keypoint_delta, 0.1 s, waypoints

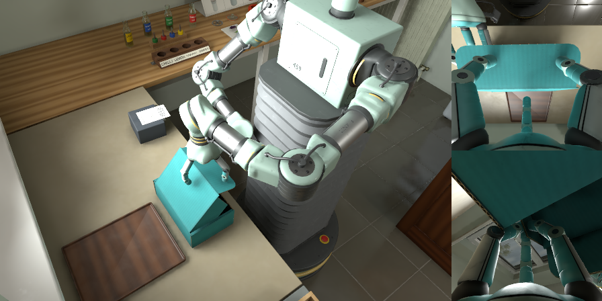R -115 868 719, -82 3 -57, 26 -87 -42, 0, tips 0 -8 146, 8 4 147, -5 1 145. L -38 798 620, 6 100 4, 90 -3 -44, 106, tips 0 61 147, 55 -30 146, -52 -30 147. Base. Camera 989, 2 75 66, 100 -2 0

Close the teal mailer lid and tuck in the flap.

R501498499497509505502492496t500516491i477487484m518492487 L487524491505496506513503502t500499500i500501501m500500500 B500500500
